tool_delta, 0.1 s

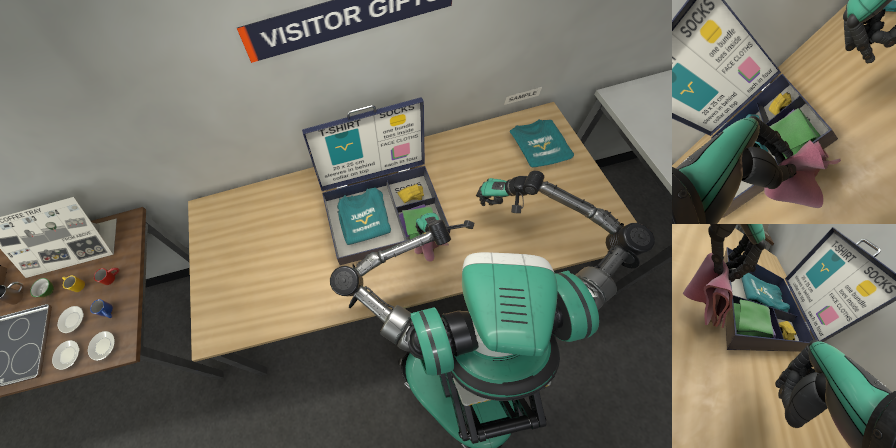R 355 1324 746, -8 100 4, -89 -9 44, 0, tips 21 44 80, 17 48 124, 6 43 74, -10 40 66, -22 39 60. L 149 1303 627, 1 100 -5, 15 -5 -99, 8, tips 16 -32 125, 21 -56 126, 4 -56 125, -13 -49 122, -28 -50 109. Base. Camera 2270, -14 87 47, 99 16 0

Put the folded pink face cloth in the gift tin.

Rt501499500i500500500m500500500r500500500l500500500 L500499502499500500492t499495499i500503499m499501499r500500500l500500500 B500500500
